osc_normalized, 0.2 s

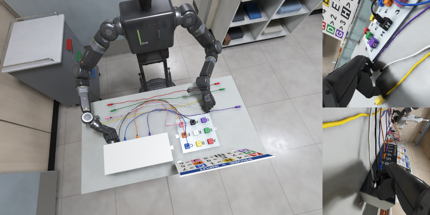R 572 -381 47, 84 0 -54, 0 100 0, 13, tips 15 27 124, 15 67 126, 6 44 74, -10 40 66, -21 39 60. L 440 318 0, 1 32 -95, -100 4 0, 16, tips 17 -24 107, 17 -68 108, 6 -43 72, -10 -40 64, -22 -41 57. Base. Camera 770 -48 1003, -36 3 -93, 19 98 -5

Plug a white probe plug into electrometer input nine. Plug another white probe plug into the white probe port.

[0.000, 0.000, 0.000, 0.000, 0.000, 0.000, 0.72, 0.000, 0.000, 0.000, 0.000, 0.000, 0.000, 0.000, 0.000, 0.000, 0.000, 0.000, 0.000, 0.000, 0.000, 0.000, -0.004, 0.003, 0.032, 0.000, 0.000, 0.000, 0.67, 0.000, 0.000, 0.000, 0.000, 0.000, 0.000, 0.000, -0.004, 0.007, 0.001, 0.001, 0.009, -0.002, 0.001, 0.010, 0.000, 0.000, 0.000]
